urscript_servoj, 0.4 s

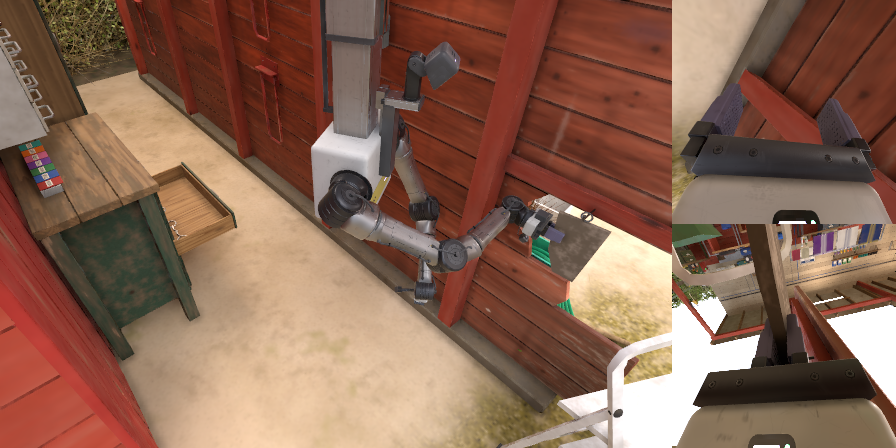R joints 56 -11 -68 62 -37 -85 83, 673 90 888, 93 -34 -9, 35 94 0, 11. L joints 28 6 -97 58 32 -95 82, 270 119 402, -13 65 -75, -6 75 66, 94. Torso joints 221. Base. Camera 377 -1084 1830, -29 69 -67, 93 37 -2
servoj([0.9819, -0.1963, -1.1796, 1.0820, -0.6507, -1.4792, 1.4449]) # right
rq_move(226) # right
servoj([0.4876, 0.1043, -1.6845, 1.0088, 0.5580, -1.6582, 1.4333]) # left
rq_move(0) # left
set_torso([0.221])
set_base([0.000, 0.000, 0.0000])

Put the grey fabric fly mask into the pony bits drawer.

servoj([0.9775, -0.1652, -1.1718, 1.1506, -0.6460, -1.5025, 1.4130]) # right
rq_move(255) # right
servoj([0.4877, 0.1037, -1.6844, 1.0080, 0.5580, -1.6579, 1.4331]) # left
set_base([0.000, 0.000, -0.0002])
